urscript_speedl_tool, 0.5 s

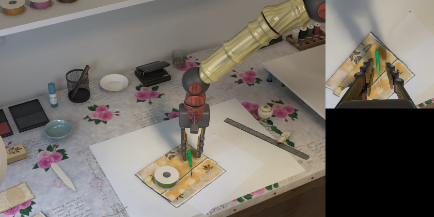R 102 1190 1265, 0 100 0, 100 0 0, 30. Camera 1983, 0 63 78, 100 -1 0

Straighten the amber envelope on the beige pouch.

speedl(in_tool([-0.018, 0.055, -0.184, 0.00, 0.00, 0.00]), a=5)
rq_move(196)
